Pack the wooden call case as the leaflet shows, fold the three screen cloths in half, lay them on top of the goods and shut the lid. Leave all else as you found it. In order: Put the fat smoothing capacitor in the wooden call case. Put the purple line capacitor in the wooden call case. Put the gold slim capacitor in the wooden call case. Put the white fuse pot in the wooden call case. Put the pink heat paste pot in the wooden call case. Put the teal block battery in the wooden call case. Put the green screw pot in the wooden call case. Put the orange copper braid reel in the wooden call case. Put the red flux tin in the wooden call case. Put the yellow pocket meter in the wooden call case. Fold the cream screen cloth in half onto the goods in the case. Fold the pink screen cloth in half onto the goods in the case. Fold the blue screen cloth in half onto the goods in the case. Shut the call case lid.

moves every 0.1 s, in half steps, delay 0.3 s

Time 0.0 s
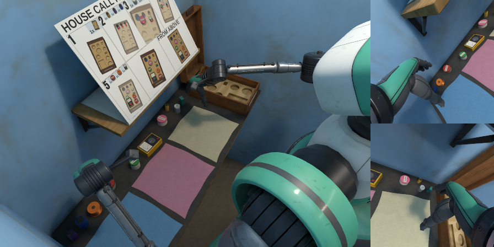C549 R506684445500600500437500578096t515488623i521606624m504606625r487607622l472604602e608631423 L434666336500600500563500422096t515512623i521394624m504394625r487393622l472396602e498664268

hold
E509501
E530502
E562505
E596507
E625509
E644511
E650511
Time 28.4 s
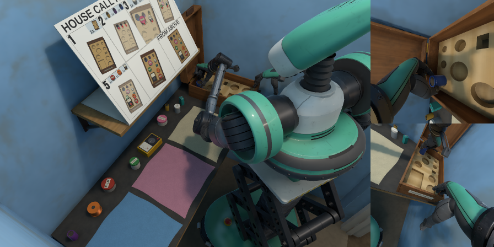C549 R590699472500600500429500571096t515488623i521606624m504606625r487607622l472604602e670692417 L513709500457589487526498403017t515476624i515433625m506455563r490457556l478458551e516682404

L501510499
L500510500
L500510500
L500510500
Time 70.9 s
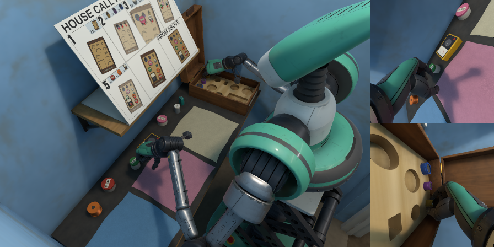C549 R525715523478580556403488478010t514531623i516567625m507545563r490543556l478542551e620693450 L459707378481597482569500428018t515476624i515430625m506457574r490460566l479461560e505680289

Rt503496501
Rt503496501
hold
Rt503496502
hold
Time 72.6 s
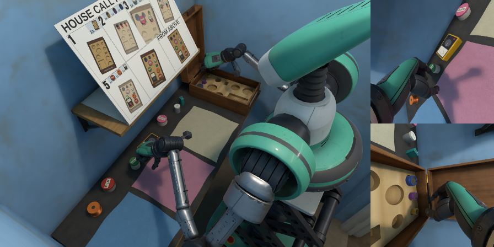C549 R522700516480581555403491478014t515527624i515566625m507544569r490540561l479539556e618692452 L459707378481597482569500428018t515476624i515430625m506457574r490460566l479461560e504680289

R441504419493502492500r500500502
R434510421492504494500
R431516426490506497500m499499501
R428518429488506499500
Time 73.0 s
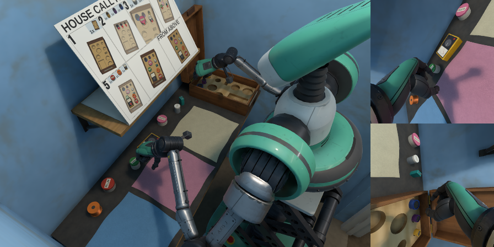C549 R511699495487585551402498479014t515527624i515567625m507544572r490540564l478539559e609694449 L459707378481597482569500428018t515476624i515430625m506457574r490460566l479461560e504680289

R429518432490504500500e447498484
R434520439493504499500e461488505
R444524449493504499500e472484516
R459528465e481490508
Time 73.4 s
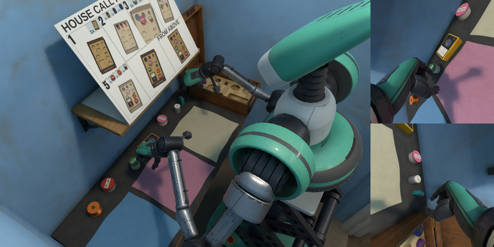C549 R498702479492588546402500483013t515527624i515566625m506544574r490540566l478539559e597695444 L459707378481597482569500428018t515476624i515430625m506457574r490460566l479461560e505680289

R473532479e488500496
R484526488e497500498
R491518493e501498506
Re502496507
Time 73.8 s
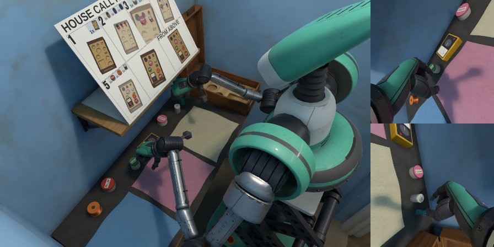C549 R486707468494590542401501485013t515527624i515566625m506543574r490540566l478539559e590693446 L459707378481597482569500428018t515476624i515430625m506457574r490460566l479461560e504680289

hold
R500498500
hold
Rt500496500i500505500
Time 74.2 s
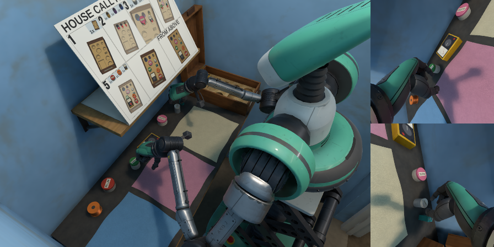C549 R483711466494591542401500485013t515527624i515566625m506543574r490540566l478539559e589692446 L459707378481597482569500428018t515476624i515430625m506457574r490460566l479461560e504680289

R500500500t500492500i500509500
Rt500492500
hold
R500500500
hold
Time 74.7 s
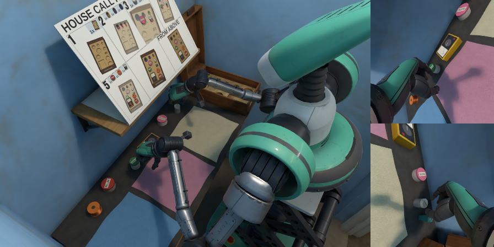C549 R483711466494591542401500485019t515523624i515571625m506543574r490540566l478539559e589692446 L459707378481597482569500428018t515476624i515430625m506457574r490460566l479461560e505680289

hold
R500502500
R500506500
R500510500
R500512500
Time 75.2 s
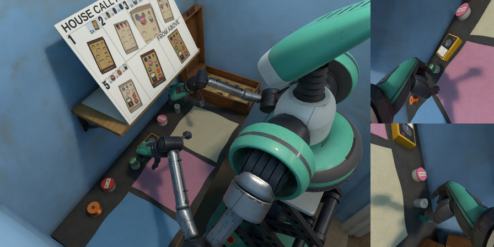C549 R483711466494591542401500485026t515518624i515575625m506543574r490540566l478539559e589692446 L459707378481597482569500428018t515476624i515430625m506457574r490460566l479461560e505680289

R498514499
R498516499
R498514499
R500512500
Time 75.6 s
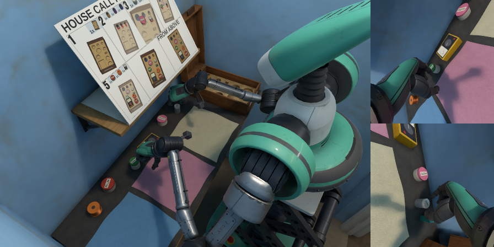C549 R483713466494591542401500485026t515518624i515575625m506543574r490540566l478539559e590693445 L459707378481597482569500428018t515476624i515430625m506457574r490460566l479461560e505680289

R500510500
R500510500
R500508500
hold
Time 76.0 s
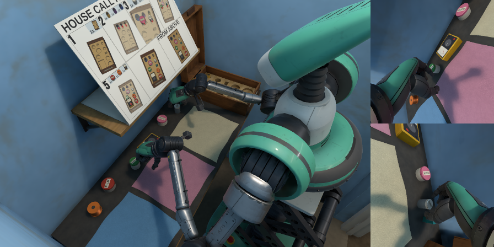C549 R483716466494591542401500485026t515518624i515575625m506543574r490540566l478539559e590693445 L459707378481597482569500428018t515476624i515430625m506457574r490460566l479461560e505680289

R501502498
hold
R500500500
hold
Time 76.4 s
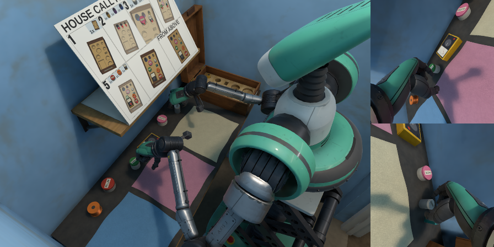C549 R483718466494591542401500485026t515518624i515575625m506543574r490540566l478539559e591693445 L459707378481597482569500428018t515476624i515430625m506457574r490460566l479461560e505680289

Rt500504500i500498500
Rt500505500i500496500
Rt500505500
Rt500504500i500496500
Rt500504500i500496500
Ri500496500
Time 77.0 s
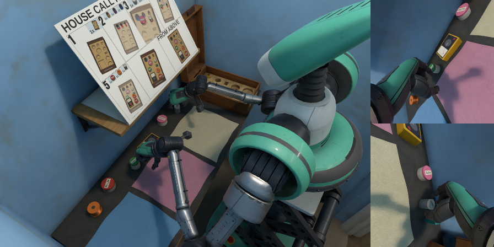C549 R483718466494591542401500485023t515521624i515574625m506543574r490540566l478539559e591693445 L459707378481597482569500428018t515476624i515430625m506457574r490460566l479461560e505680289

Rt500504500i500496500
Rt500504500i500496500
Rt500501500i500499500
Rt500505499i500494499m500500499r500500499l501500499
Rt501511497i501489497m501500497r500500497l501500497
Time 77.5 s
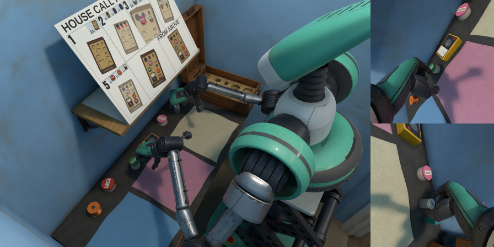C549 R483718466494591542401500485015t515526624i516569625m506543574r490540566l478539559e591693445 L459707378481597482569500428018t515476624i515430625m506457574r490460566l479461560e505680289

Rt501513496i501486496
Rm500500497r500500497
Rt501514496i502486496m500500497r500500497l501501497
Rm500500497
Rm500500497r500500497
Rm500500497r500501497l500500498
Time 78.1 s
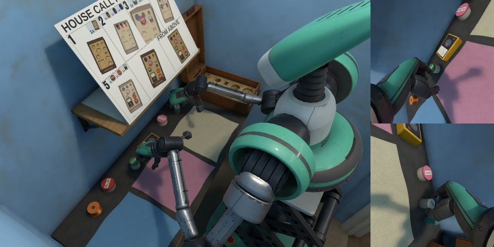C549 R483718466494591542401500485013t515528624i515567625m507543571r490540563l479539557e591693445 L459707378481597482569500428018t515476624i515430625m506457574r490460566l479461560e505680289

R501494498
R504480498m500500497r500501498l500501498
R508462496
R515444497500502500500
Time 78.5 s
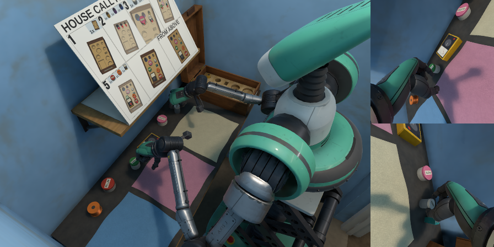C549 R483718466494591542401500485013t515528624i515567625m507543567r490540559l479540554e591693445 L459707378481597482569500428018t515476624i515430625m506457574r490460566l479461560e505680289

R530432500500504500500m500501499r499501499l500501499
R553434513500508500500
R575444528500512500500
R586454539498514499500
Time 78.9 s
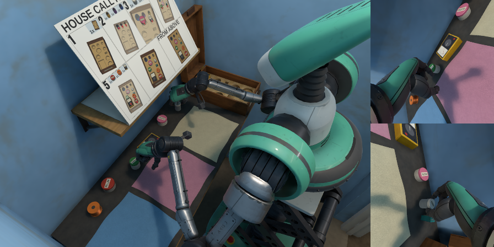C549 R485711466494591542401500485013t515528624i515567625m507543564r490541557l479541552e591693446 L459707378481597482569500428018t515476624i515430625m506457574r490460566l479461560e505680289

R590462547500516497500
R586472556500518497500
R581480565501518498500
R576488574500516500500
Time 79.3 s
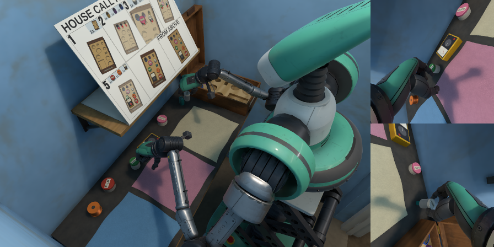C549 R498699471496591542400499493013t515528624i515567625m507544563r490542556l478542551e598693449 L459707378481597482569500428018t515476624i515430625m506457574r490460566l479461560e505680289

R572496581500516500500
R569500584501516498500e542494507
R565502586501516498500
R562506586500514500500
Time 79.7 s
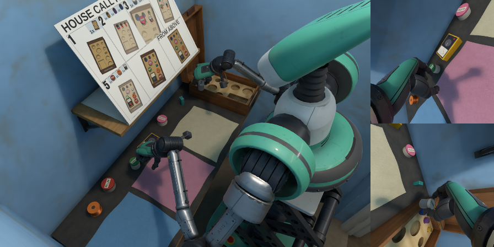C549 R515694484502591542400500505013t515528624i515567625m507544563r490542556l478542551e610692453 L459707378481597482569500428018t515476624i515430625m506457574r490460566l479461560e505680289

R558512585500512500500
R550528579501508498500
R541538567501506498500
R525550540
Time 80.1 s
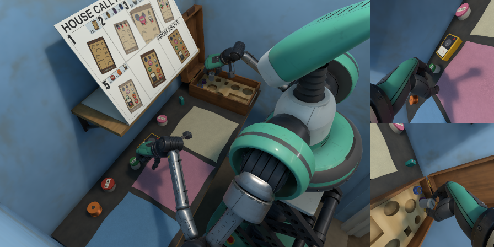C549 R529695502506591542401500515013t515528624i515567625m507544563r490542556l478542551e619690455 L459707378481597482569500428018t515476624i515430625m506457574r490460566l479461560e505680289

R509550515
R500540500
R498524499
R500512500
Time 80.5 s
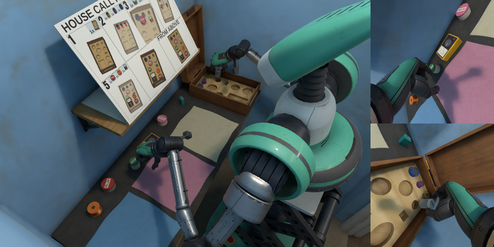C549 R537702516509591541402500520013t515528624i515567625m507544563r490542556l478542551e624689455 L459707378481597482569500428018t515476624i515430625m506457574r490460566l479461560e504680289

hold
hold
hold
hold
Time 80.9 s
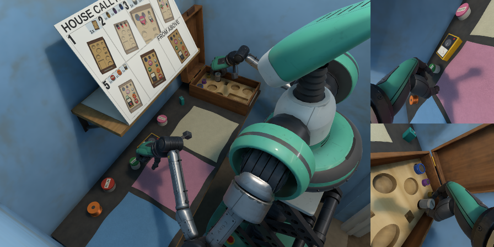C549 R537709516509590542402500520013t515528624i515567625m507544563r490542556l478542551e626690453 L459707378481597482569500428018t515476624i515430625m506457574r490460566l479461560e504680289

hold
R501498498
R504500498
R506500499
hold
R500502500
R500506500
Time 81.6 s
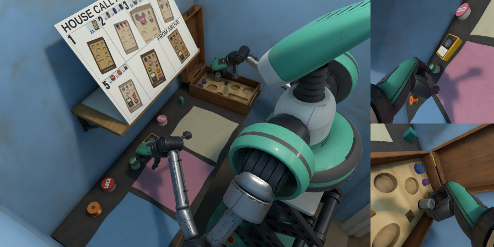C549 R538709516509590542402500520013t515528624i515567625m507544563r490542556l478542551e626690452 L459707378481597482569500428018t515476624i515430625m506457574r490460566l479461560e504680289

R500510500
R500510500
R500508500
R500508500
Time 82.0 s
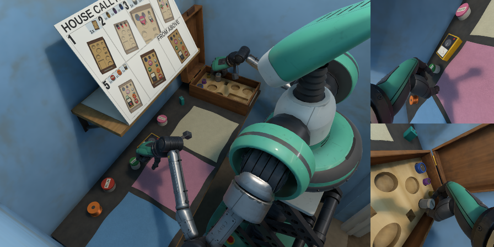C549 R538709516509590542402500520013t515528624i515567625m507544563r490542556l478542551e626690452 L459707378481597482569500428018t515476624i515430625m506457574r490460566l479461560e504680289

R501508498
R501508498
R500508500
R500508500
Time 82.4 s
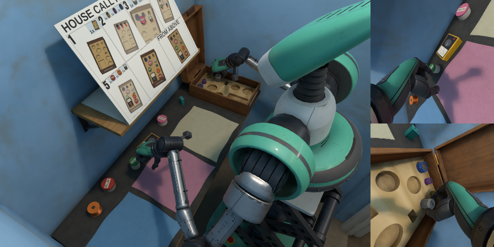C549 R538712516509590542402500520013t515528624i515567625m507544563r490542556l478542551e626691452 L459707378481597482569500428018t515476624i515430625m506457574r490460566l479461560e504680289

R500508500
R500508500
R500506500
hold
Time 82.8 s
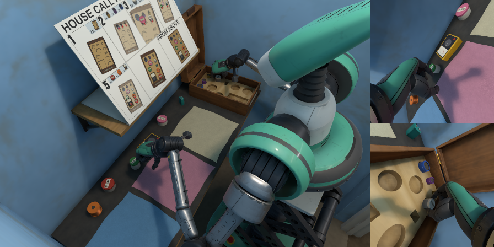C549 R538713516509590542402500520013t515528624i515567625m507544563r490542556l478542551e627691451 L459707378481597482569500428018t515476624i515430625m506457574r490460566l479461560e504680289

hold
Rt500513497i502487497r500501499
R500500500t500506499i501494499
Rt501500500i499500500r500499500
Rt501499500i500501500r500499500
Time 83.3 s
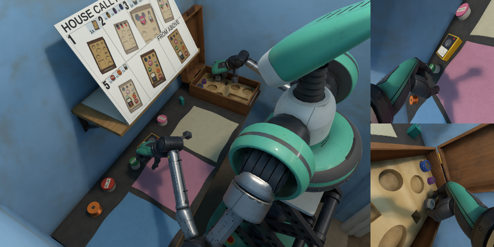C549 R538715516509590542402500520013t515528624i515567625m507544563r490542556l478542551e627691451 L459707378481597482569500428018t515476624i515430625m506457574r490460566l479461560e504680289

Rt500498500i500502500
Rt500498500
Rt500498500i500502500
Rt500497500m500500501r500500501l500500501
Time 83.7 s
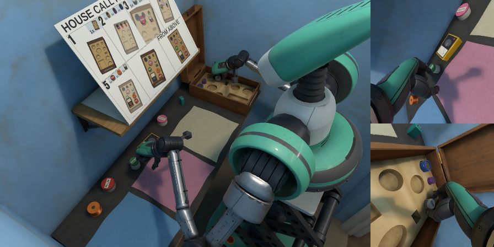C549 R538715516509590542402500520015t515526624i515569625m507544563r490542556l478542551e627691451 L459707378481597482569500428018t515476624i515430625m506457574r490460566l479461560e504680289

Rm500499505r500499502l500498504
Rt500498500i500501500m500498507r500499506l500499503
Ri500501500m500499507r500499504l501498505
Rt500499500m500500506l501500503
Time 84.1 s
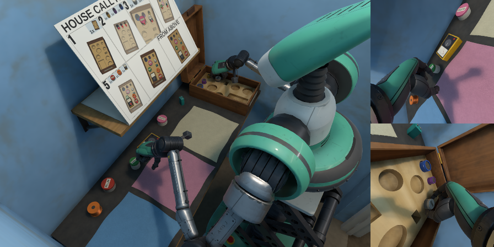C549 R538715516509590542402500520019t515524624i515571625m507544563r490542556l478542551e627691451 L459707378481597482569500428018t515476624i515430625m506457574r490460566l479461560e504680289

Rr500500502l500500503
Rr500500502l500500502
Rr500500502
Rt500499500i500501500m500501501r500500502l501500501
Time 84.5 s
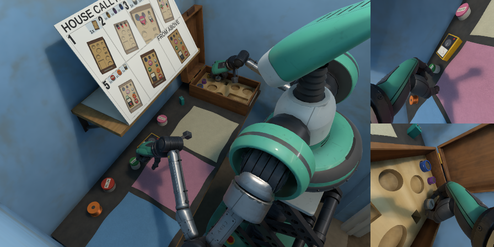C549 R538715516509590542402500520020t515522624i515572625m507543572r490540561l478540557e627691451 L459707378481597482569500428018t515476624i515430625m506457574r490460566l479461560e504680289

R501490498t500494500i500506500r500500502l501500501
R500474497t500488500i500511500r500500502
R498454499t500488500i500511500
R497440498r500500501e486494515
R486442479497504500500t500497500
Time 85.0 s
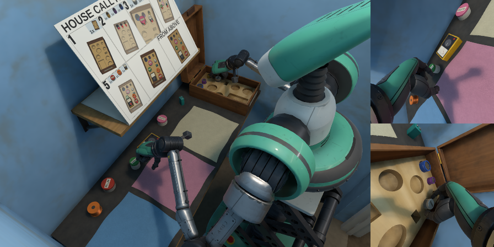C549 R538713516509590542402500520026t515519624i515576625m507544574r490540565l479540559e627691451 L459707378481597482569500428018t515476624i515430625m506457574r490460566l479461560e504680289

R470454451496512502500
R457472431495518504500
R452486422494520505500
R450496421492520504500
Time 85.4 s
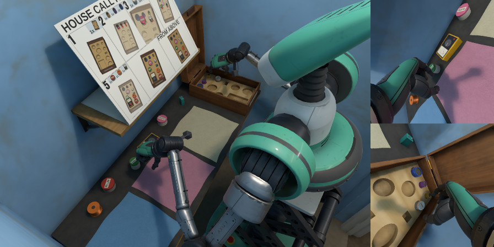C549 R536702513509591541402500522041t515509624i515585625m507544574r490540566l479540559e624690453 L459707378481597482569500428018t515476624i515430625m506457574r490460566l479461560e504680289

R450498421492520504500
R448498420492520504500
R448500420492522504500
R448502424494526505500
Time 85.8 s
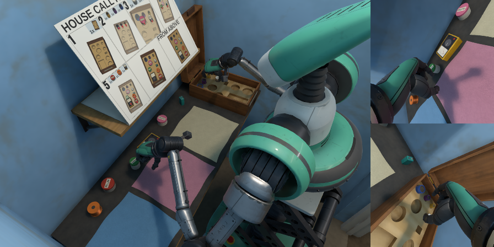C549 R527700496512593535407499536041t515509624i515585625m507544574r490540566l479540559e615694450 L459707378481597482569500428018t515476624i515430625m506457574r490460566l479461560e504680289

R445508430494528508500
R444510439493530509500e445504470
R445514447493532509500e453494492
R447514454493532509500e457488510
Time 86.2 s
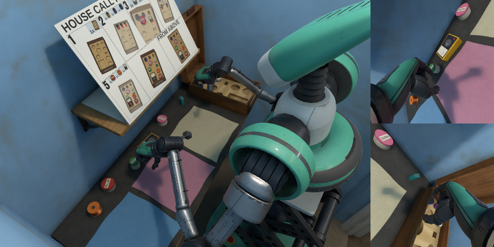C549 R516700480514595528414498551041t515509624i515585625m507544574r490540566l479540559e604697443 L459707378481597482569500428018t515476624i515430625m506457574r490460566l479461560e504680289

R450516456493532509500e459484514
R450516456493532509500e457482513
R450514456494532511500e453482502
R450516456494532511500e448488482
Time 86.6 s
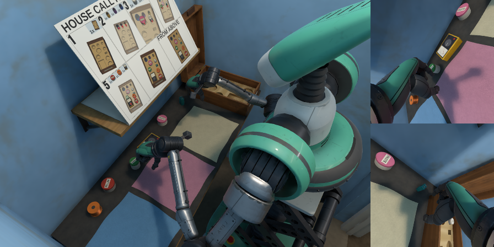C549 R505703468513597520428495570041t515509624i515585625m507544574r490540566l479540559e593696440 L459707378481597482569500428018t515476624i515430625m506457574r490460566l479461560e505680289

R445516457494532511500
R436518458495532509500
R425520462495532509500e428466479
R420520469497530508500e423450498
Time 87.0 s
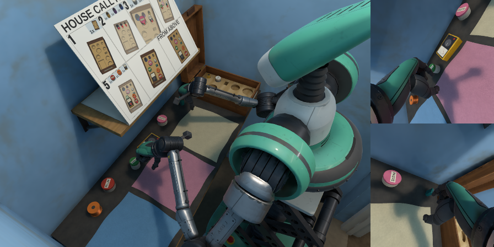C549 R494706459510599513447494585041t515509624i515585625m507544574r490540566l479540559e583693440 L459707378481597482569500428018t515476624i515430625m506457574r490460566l479461560e504680289

R422518477498528506500e423440501
R431516482498524506500e431442492
R443512486498520506500e443448489
R460508489499514504500e459460491
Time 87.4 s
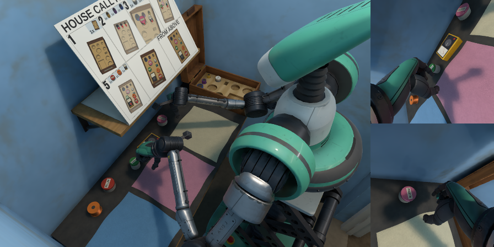C549 R479711451507599508468494594041t515509624i515585625m507544574r490540566l479540559e569686435 L459707378481597482569500428018t515476624i515430625m506457574r490460566l479461560e504680289

R475504493499508502500e474472495
R487502497499504502500e487484497
hold
hold
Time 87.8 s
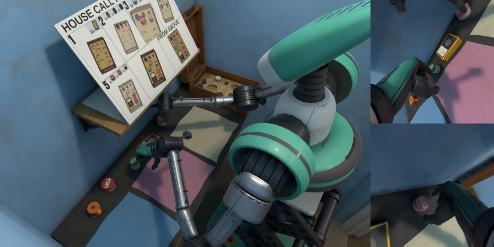C549 R468713448505600507480494598041t515509624i515585625m507544574r490540566l479540559e556675433 L459707378481597482569500428018t515476624i515430625m506457574r490460566l479461560e505680289

hold
R499506502
R497514500e498494503
R494522501497500500500e495492504
R492524501e495492504
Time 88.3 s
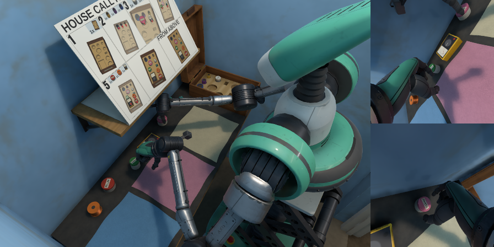C549 R467713448504600506481495598041t515509624i515585625m507544574r490540566l479540559e554673432 L459707378481597482569500428018t515476624i515430625m506457574r490460566l479461560e505680289

R494524501e493494502
R494518501e494492501
R497512500e496492502
R498508499e495494504
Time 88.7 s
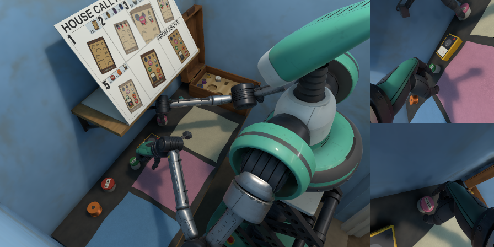C549 R466717448505600505482496598041t515509624i515585625m507544574r490540566l479540559e553672433 L459707378481597482569500428018t515476624i515430625m506457574r490460566l479461560e505680289

R500504500498500499500
R500502500
hold
hold
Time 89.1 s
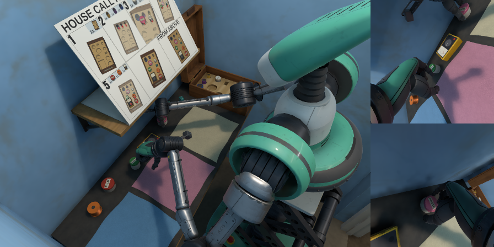C549 R465720448504600505481496598041t515509624i515585625m507544574r490540566l479540559e553670433 L459707378481597482569500428018t515476624i515430625m506457574r490460566l479461560e505680289

Rt500504500i500497500
Rt500506500i500495500
hold
Rt500504500i500495500
Rt500503500i500495500
Rt500503500i500495500
